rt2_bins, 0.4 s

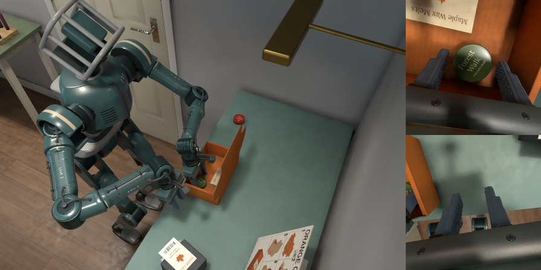R 480 -179 933, 22 3 -98, 8 -100 -1, 32. L 480 -8 837, 26 1 -97, 5 -100 0, 67. Base. Camera 867 -659 2061, -31 55 -78, 89 46 -3

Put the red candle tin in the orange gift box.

0 128 128 128 128 128 128 180 131 147 182 128 128 128 101 128 128 128
